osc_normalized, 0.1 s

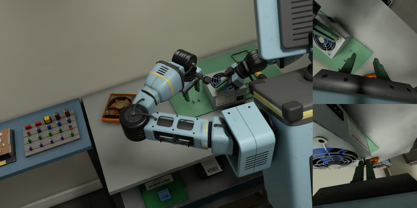R 497 141 121, 23 69 -69, -93 36 5, 8. L 443 279 191, 13 -13 -98, -45 87 -17, 52. Base. Camera -572 575 1235, 69 -10 -71, -26 -96 -13

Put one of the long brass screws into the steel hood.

[0.000, 0.000, 0.000, 0.000, 0.000, 0.000, 0.58, 0.000, 0.000, 0.000, 0.000, 0.000, 0.000, 0.06, 0.000, 0.000, 0.000]
